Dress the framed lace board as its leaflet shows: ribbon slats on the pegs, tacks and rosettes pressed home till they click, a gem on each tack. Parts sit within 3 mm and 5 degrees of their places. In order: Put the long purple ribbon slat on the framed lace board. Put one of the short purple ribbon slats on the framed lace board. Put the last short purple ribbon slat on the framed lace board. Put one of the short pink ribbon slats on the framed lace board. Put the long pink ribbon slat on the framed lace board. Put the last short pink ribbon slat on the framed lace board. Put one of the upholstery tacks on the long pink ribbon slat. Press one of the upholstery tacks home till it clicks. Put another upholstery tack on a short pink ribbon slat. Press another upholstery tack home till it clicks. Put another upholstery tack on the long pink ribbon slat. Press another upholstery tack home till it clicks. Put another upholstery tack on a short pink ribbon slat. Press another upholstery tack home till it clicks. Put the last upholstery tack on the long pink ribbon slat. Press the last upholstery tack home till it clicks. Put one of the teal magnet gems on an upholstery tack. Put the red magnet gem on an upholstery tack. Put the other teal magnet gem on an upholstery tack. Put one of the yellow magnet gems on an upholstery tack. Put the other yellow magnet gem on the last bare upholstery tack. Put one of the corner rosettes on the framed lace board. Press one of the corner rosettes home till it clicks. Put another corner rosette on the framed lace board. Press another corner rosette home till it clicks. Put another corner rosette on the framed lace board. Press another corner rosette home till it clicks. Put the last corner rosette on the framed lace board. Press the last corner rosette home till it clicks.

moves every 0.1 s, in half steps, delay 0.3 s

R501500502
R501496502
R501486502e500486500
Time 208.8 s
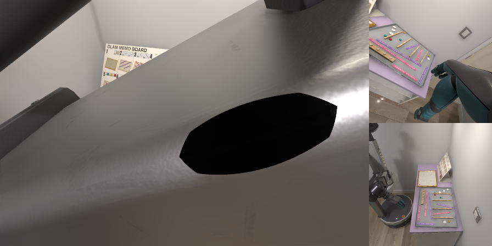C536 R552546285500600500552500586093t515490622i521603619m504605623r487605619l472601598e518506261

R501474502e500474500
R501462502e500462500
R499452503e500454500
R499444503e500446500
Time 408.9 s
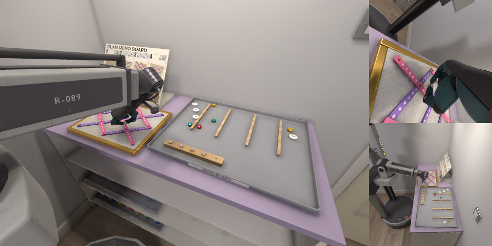C536 R438603389481591538411500454000t517535604i519559604m506534579r492529571l483531563e461548364

hold
hold
hold
hold
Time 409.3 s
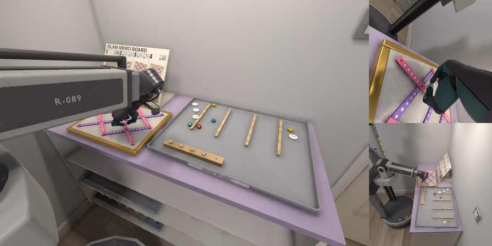C536 R439603388481591538411500454000t517535604i519559604m506534579r492529571l483531563e461549364

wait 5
R504506499
R506510498
R504510501
R503510501
R500510500
R498508501
R499506503
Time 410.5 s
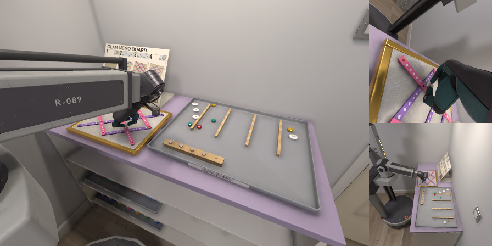C536 R439605388481591538411500454000t517535604i519559604m506534579r492529571l483531563e462550364

R503506501
hold
hold
hold
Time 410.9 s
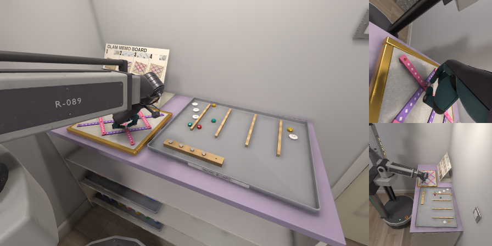C536 R439607388481591538411500454000t517535604i519559604m506534579r492529571l483531563e461552364

hold
R502504499
R502506499
R501506502
R499506503
R501506502
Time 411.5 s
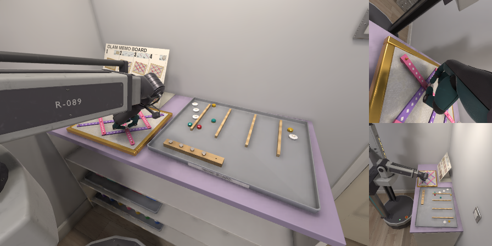C536 R439607388481591538411500454000t517535604i519559604m506534579r492529571l483531563e461552364

hold
R502502499
R502502499
hold
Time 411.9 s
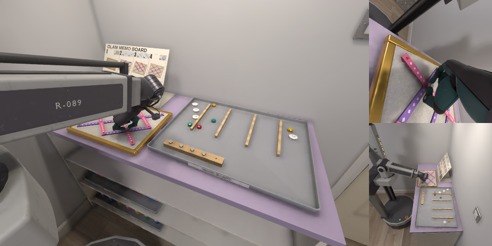C536 R439609388481591538411500454000t517535604i519559604m506534579r492529571l483531563e461553364

hold
hold
Rr500500499
Rt500501500i500499500
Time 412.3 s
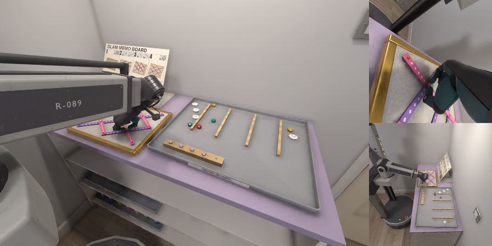C536 R439609388481591538411500454000t517535604i519559604m506534579r492529571l483531563e461554364

Rt500499500i500501500r499500500l499500500
Rr499500500l499500500
Rt500498500i500501500r500500499l501500500
Rt500498500i500502500r501500500l501500500
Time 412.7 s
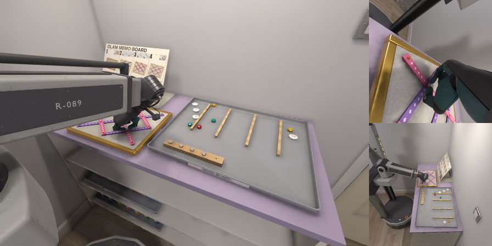C536 R439609388481591538411500454000t517535604i519559604m506534579r492529571l483531563e461554364

Rt500497500i499503501
Ri499504501m500500501r500500501l500500501
Rt500498500m500501503r500501503l500501502
Rm500501505
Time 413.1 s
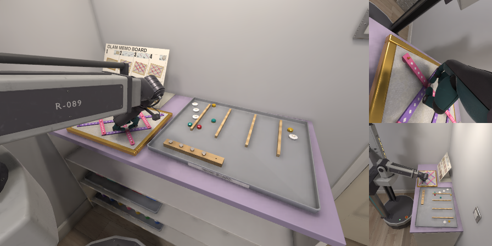C536 R439609388481591538411500454000t517533604i519561604m506534579r492530571l482531563e461554364

Rm500501505r500501503l500501502
Rm500501503r499501504l500501505
Rm500501503
Rl500500505
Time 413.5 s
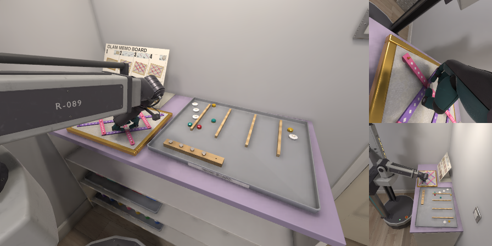C536 R439609388481591538411500454004t518531604i518565605m507535583r492530574l482532565e461554364

Rr500500501l500500502
hold
R503496501
R503492501l500500501
R503490501
R500490500497500499500t500502500i500498499
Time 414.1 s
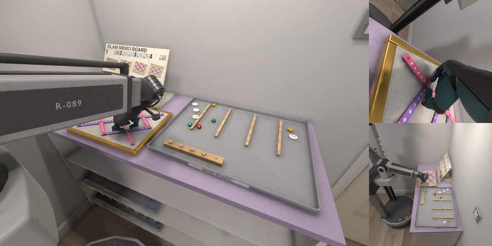C536 R439609388481591538411500454005t518530604i518565605m507536586r491531579l482532570e461554364

R501492502490500495500t500505500i501495499
R501496504480500490500
R499500504474500488500i501495499
R499502504474500486500t500502500i500496499
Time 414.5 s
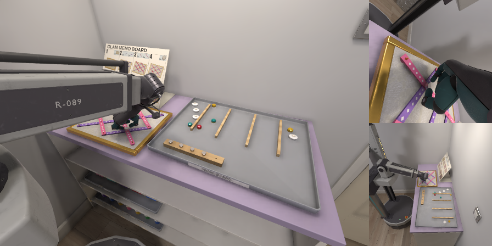C536 R439607388481591537411500454004t518531604i518565605m507536586r491531579l482532570e461552364

R499500504472500487500i500497499
R501500504472500487500t500502500
R501500502472500487500t500502500
R501500502474500488500t501503498i501496498m500500499r500500498l501500499
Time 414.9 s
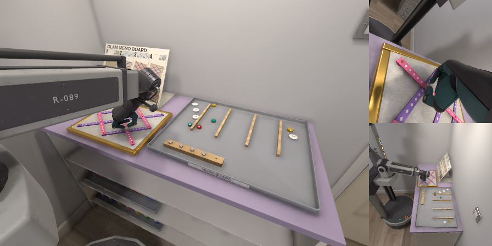C536 R439607388489597522411500454000t518536604i519559604m507536586r491531579l482532570e458550371

R501504502485500493500t500500499i500499500m500501500r500500499l500501500
R503508501t500501499i500499499
R502510499t499500501i499502501
R503512501
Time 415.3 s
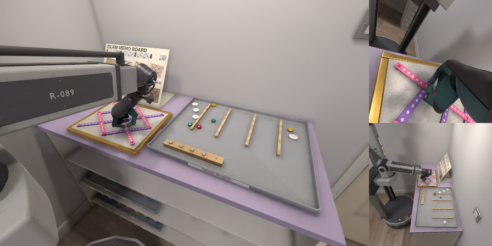C536 R439607388499600503411500454000t518538604i519556603m507536586r491531579l482532570e455550380

R501512502i500501501
R501514502t500500501
R501516502
R503518501
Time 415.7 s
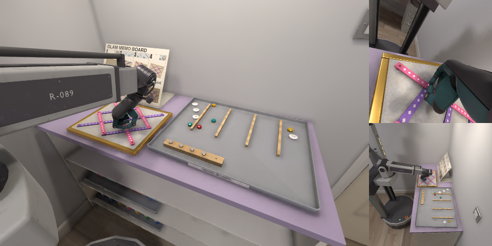C536 R439609388500600500411500454000t517539603i519556603m507537586r491531578l481533570e454552381

Rt500500503i499502503
Ri499502503
Rt501502501i500499501m500499499r500500498l501500500
R501516502t502505499i501496499m500498496r500499496l501499497
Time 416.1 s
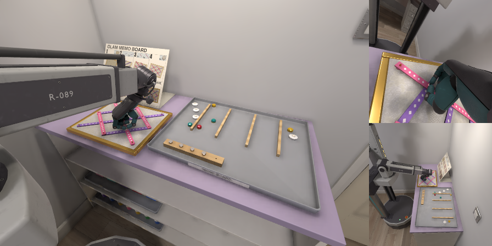C536 R439609388500600500411500454000t517539602i520556601m507537586r491531578l481533570e454552382

R501514502t502506498i501494498l502499496
R501508502m500498496r500499496
R500500500t501505500i500498500m500498496r500499496l502500496
R500492500t501503502i500500502m500498496r500499496l501499496
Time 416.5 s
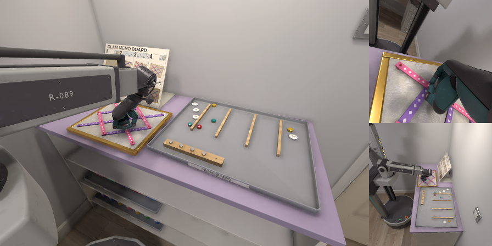C536 R439610388500600500411500454000t517540601i520555601m507536585r491531577l482532569e454553382

R500486500t501502502i500502502m500499496r500499496
R500480500t500497502i499504502m500501503r500501504l500500504
R504478499m499503508r500500505
R519474493502504499500t500494503i499506502l499501505
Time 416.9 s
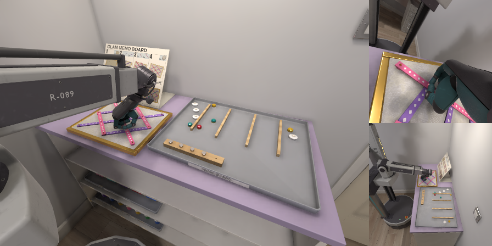C536 R439609388500600500411500454000t517542601i520553601m507533580r491530573l483531564e454552381

R539472484504508501500t500492501i499507502m500501503r500501502
R566480470511514500500t500490502i498509502m500501501l500501502
R585494459515518499500r500501501l500501503
R596500455515522499500t500496500i499504500
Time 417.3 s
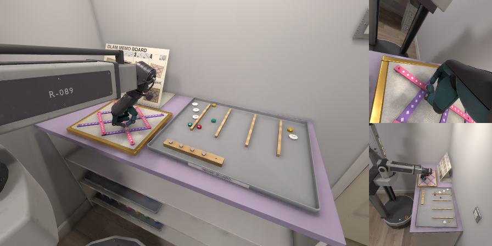C536 R440605387500600501411501455000t517539604i519557603m506535585r492530577l483531567e455548380

R600502454515522499500t500499499
R602502453515522499500
R602502453516522498500
R602502453517522500500
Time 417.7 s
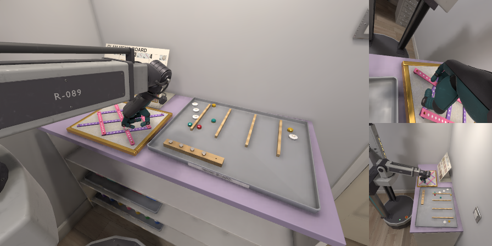C536 R456602380500599510406504466007t518529605i518566605m506536586r491531578l482532570e469545367

R600502454515520501500
R601502455515520501500
R601502455516522503500
R602502453516522503500
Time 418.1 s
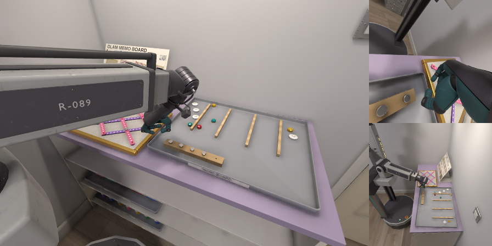C536 R477602371502598522402506483007t518529604i518566605m506536586r491531578l482532570e486545351

R600502454516520503500
R593502458514518503500
R583504464512518504500
R563512473510514503500
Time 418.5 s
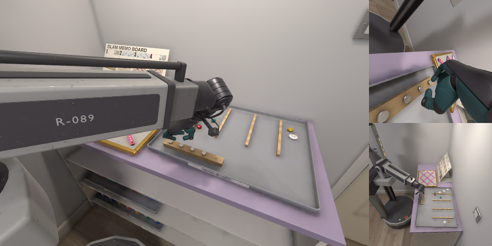C536 R497602362503594533400504498007t518529604i518566605m506536586r491531578l482532570e504546336

R539518484507508502500
R519514493
hold
hold
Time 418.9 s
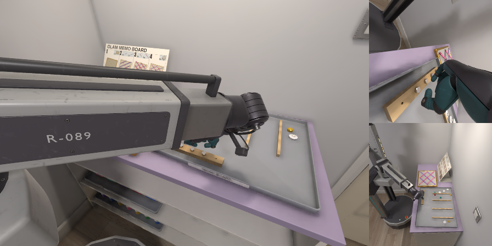C536 R514603354504591541401500511007t518529604i518566605m506536586r491531578l482532570e518549324

hold
hold
hold
hold
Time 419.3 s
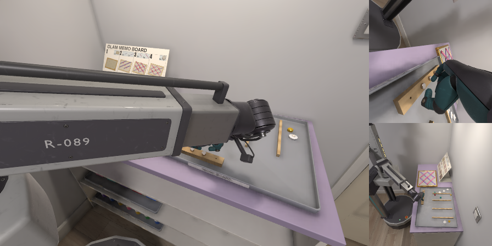C536 R516605353505590542401500512007t518529604i518566605m506536586r491531578l482532570e520551323

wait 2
R501506502
R501512502
R501516502
R501516502
R501518502
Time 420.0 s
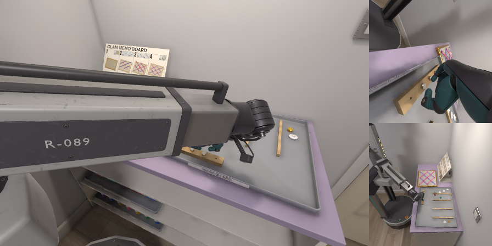C536 R516605354505590542401500512007t518529604i518566605m506536586r491531578l482532570e520551323

R500518500
R500516500
R501512502
R501506502
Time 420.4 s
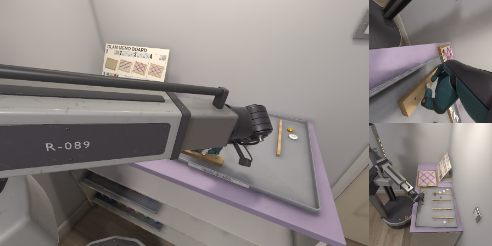C536 R516609354505590542401500512007t518529604i518566605m506536586r491531578l482532570e520554323

hold
hold
Rt500504500i500497500
Rt500505500i501496500
Ri501496500
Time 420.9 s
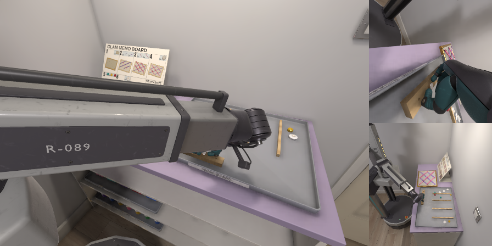C536 R516611354505590542401500512007t518529604i518566605m506536586r491531578l482532570e520556323

Ri501495499
Ri500495499
Rt500501499i500495499
Rt500499499i500499500
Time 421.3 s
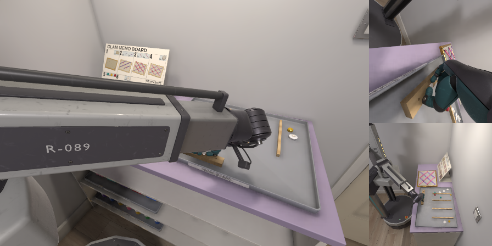C536 R516611354505591542401500512001t518534604i519563605m506536586r491531578l482532570e520556323

Rt500500498i500499499m500499497r500499497l501500498
Ri500500499m500498496r500499496l501499497
Rt500503499i500497498m500498496r500499496l501499496
Ri500497499m500498496r500499496l501499497
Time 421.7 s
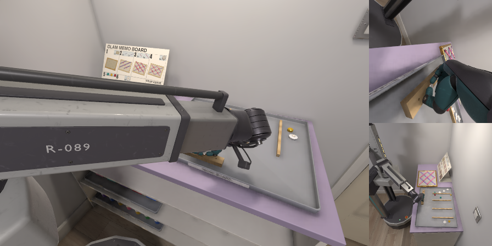C536 R516611354505590542401500512000t517534604i519559604m506536586r491531578l482532570e520556323

Rm500499496r500499496l501500497
hold
R501500502r500500497
R501498502m500500499
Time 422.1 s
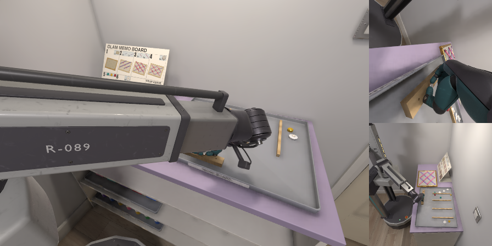C536 R516611353505590542401500512000t517535604i519559604m506534581r492530574l483531565e520556323

R501496502
R501494502
R501492502
R501490502
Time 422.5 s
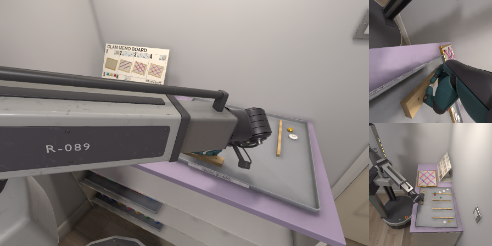C536 R516610354505591542401500512000t518535604i519559604m506534579r492530572l483531563e520556323

R501486502
R501482502
R500478500
R500476500
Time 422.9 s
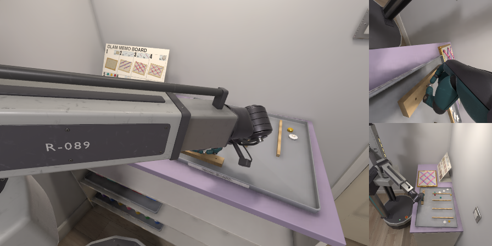C536 R516609354505591542401500512000t518535604i519559604m506534579r492530572l483531563e520555323

R496470506
R485462518498496501500
R464466536497490499500
R438482558497482499500
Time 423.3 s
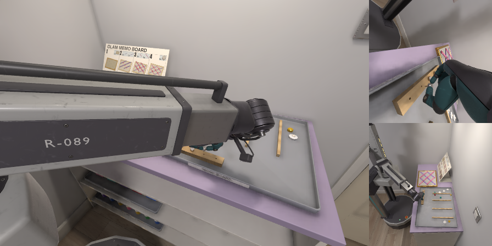C536 R516604354505591542401500512000t518535604i519559604m506534579r492530572l483531563e520551323

R421496575498478501500
R416500581499478503500
R416500581501478502500
R416500581500478500500
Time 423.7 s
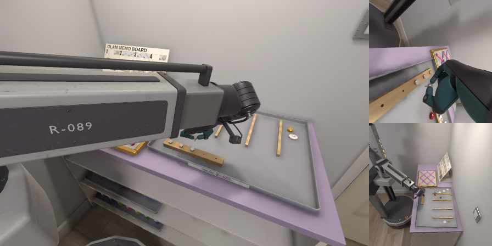C536 R506598362502591541400501503000t518535604i519559604m506534579r492530572l483531563e514545330

R418500580500476500500
R416500581501476502500
R416500579501478504500
R416500579503478503500
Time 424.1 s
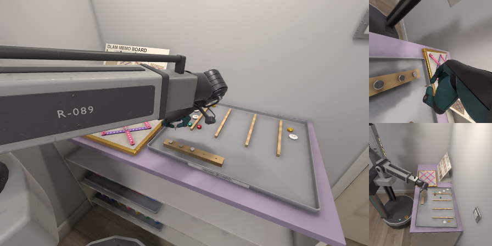C536 R488598379496592539401501487000t518535604i519559604m506534579r492530572l483531563e501545348

R418500580503478501500
R418500580503478501500
R419500578503478503500
R424502574503478503500
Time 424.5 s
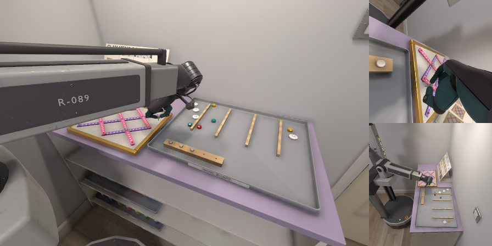C536 R470598395488592538404500471000t518535604i519559604m506534579r492530572l483531563e489545366

R442510557503484501500
R466526536503490501500
R486528515
R496516506
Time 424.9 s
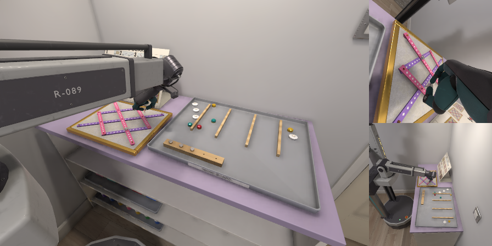C536 R454598410482591537410500456000t518535604i519559604m506534579r492530572l483531563e476546383

hold
hold
hold
hold
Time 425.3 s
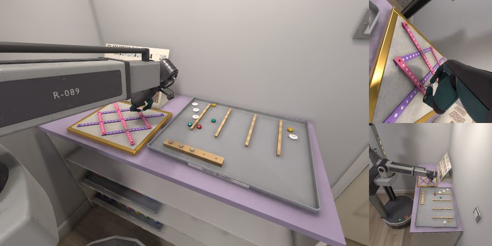C536 R450603413481591537411500454000t518535604i519559604m506534579r492530572l483531563e472549389

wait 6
R504500499
hold
hold
hold
R504508501
R508514499
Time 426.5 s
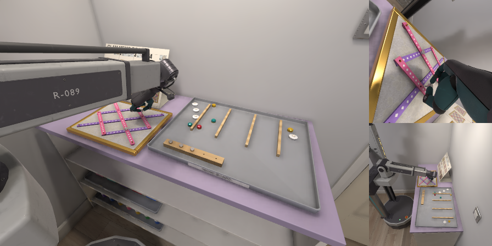C536 R450603413481591537411500454000t518535604i519559604m506534579r492530572l483531563e473549389

R508514497
R504512499
R499510503
R497508503
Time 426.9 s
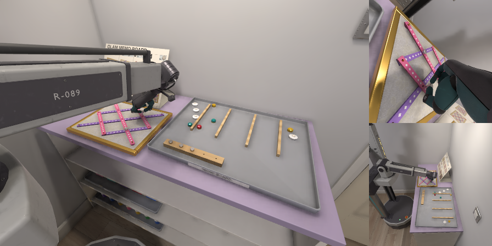C536 R451604413481591537411500454000t518535604i519559604m506534579r492530572l483531563e473551389

R498506501
R502506499
hold
hold
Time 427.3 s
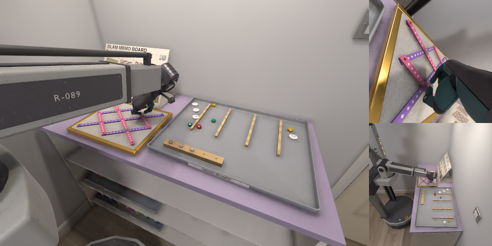C536 R451607413481591537411500454000t518535604i519559604m506534579r492530572l483531563e473553389

hold
R502502499
R502506499
R503508501
R501506502
R500506500
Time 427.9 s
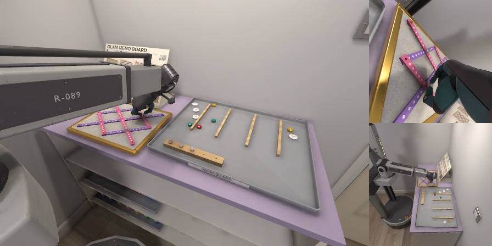C536 R451607413481591537411500454000t518535604i519559604m506534579r492530572l483531563e473553389

R500506500
hold
R503504501
hold
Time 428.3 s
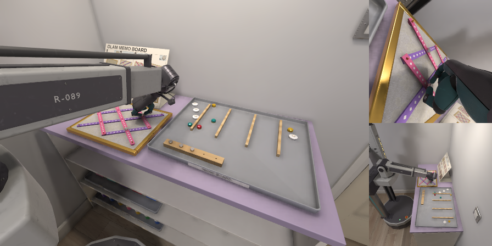C536 R451608413481591537411500454000t517535604i519559604m506534579r492530572l483531563e473554389

hold
R503496501
R503490501
R500486500
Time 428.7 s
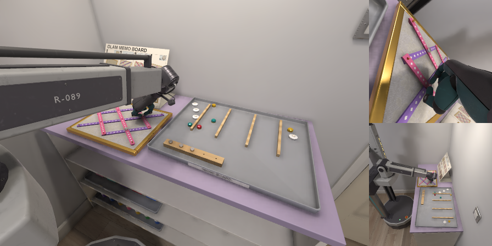C536 R451609413481591537411500454000t517535604i519559604m506534579r492530572l483531563e473555389

R500486500
R502486499
R502486499
R502486499
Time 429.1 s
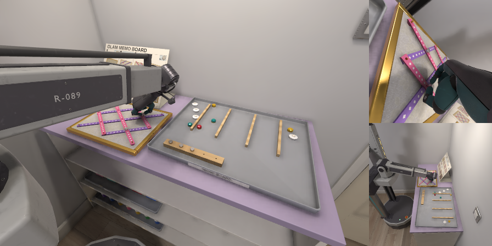C536 R451607413481591537411500454000t518535604i519559604m506534579r492530572l483531563e473553389

R503486501
hold
hold
R500500500
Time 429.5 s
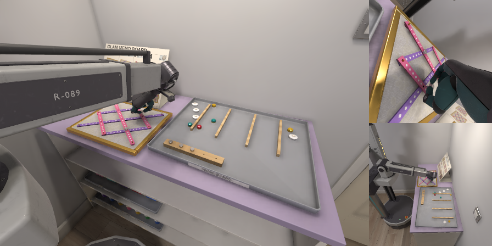C536 R451604413481591537411500454000t518535604i519559604m506534579r492530572l483531563e473551388

hold
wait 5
R504502499508500499500
R503504497514500497500
hold
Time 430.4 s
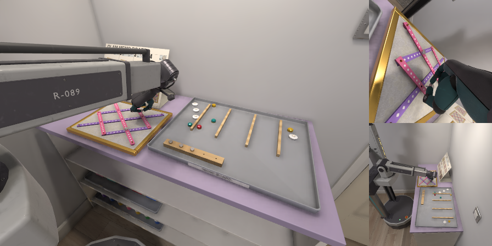C536 R451603413481591537411500454000t518535604i519559604m506534579r492530572l483531563e473550389

R502500499504500499500
hold
hold
hold
